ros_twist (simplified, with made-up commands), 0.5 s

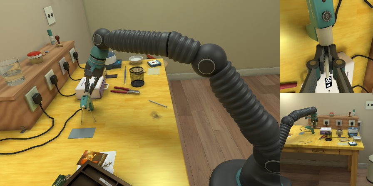R 738 248 89, 29 31 -90, 72 55 42, 5. Camera 95 628 489, 58 -63 -52, -77 -64 -8

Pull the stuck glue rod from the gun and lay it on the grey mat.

twist: {linear: {x: 0.009, y: -0.014, z: 0.002}, angular: {x: -0.12, y: -0.09, z: 0.00}}
gripper: {position: 0.000}
